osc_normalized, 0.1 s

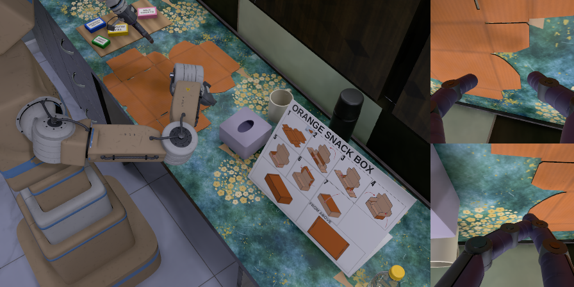R 549 -200 895, 56 14 -82, -11 99 9, 0, tips 0 24 138, 0 31 157. L 530 208 902, 41 -30 -86, 9 95 -29, 53, tips 0 35 146, 0 -34 146. Base. Camera -32 -1018 2006, 35 49 -80, 81 -58 0

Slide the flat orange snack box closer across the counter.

[0.000, 0.000, -0.050, 0.000, 0.000, 0.000, 1.00, 0.000, 0.000, 0.000, 0.000, -0.008, -0.008, 0.000, -0.001, -0.054, 0.000, 0.000, 0.000, 0.16, 0.000, 0.000, 0.000, 0.000, 0.000, 0.000, 0.000, 0.000, 0.000]
